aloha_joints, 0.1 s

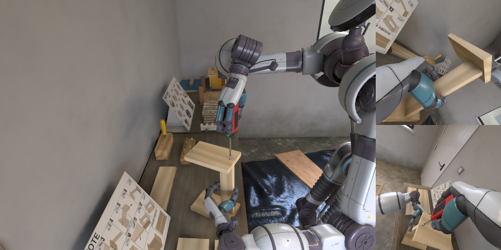R joints 98 9 -66 111 67 -86 39, 506 259 1286, 4 -1 -100, 54 84 1, 35, tips 21 28 153, 30 83 154, 6 85 154. L joints 18 19 17 91 107 -95 11, 526 252 985, -45 -89 -1, -89 45 -1, 48, tips 22 -24 153, 30 -93 155, 6 -93 155. Torso joints 544. Base. Camera 531 980 1704, 15 -86 -49, -99 -12 -9
[0.314, 0.325, 0.289, 1.586, 1.870, -1.664, 0.186, 0.41, 0.022, -0.024, 0.153, 0.030, -0.093, 0.155, 0.006, -0.093, 0.155, 1.704, 0.152, -1.158, 1.933, 1.172, -1.498, 0.679, 0.30, 0.021, 0.028, 0.153, 0.030, 0.083, 0.154, 0.006, 0.085, 0.154, 0.544, 0.000, 0.000, 0.000]

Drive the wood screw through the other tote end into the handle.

[0.315, 0.326, 0.289, 1.588, 1.870, -1.664, 0.190, 0.28, 0.026, -0.065, 0.141, 0.029, -0.065, 0.147, 0.006, -0.078, 0.150, 1.699, 0.153, -1.166, 1.934, 1.164, -1.498, 0.683, 0.18, 0.026, 0.069, 0.139, 0.030, 0.057, 0.145, 0.006, 0.069, 0.148, 0.544, 0.000, 0.000, 0.000]
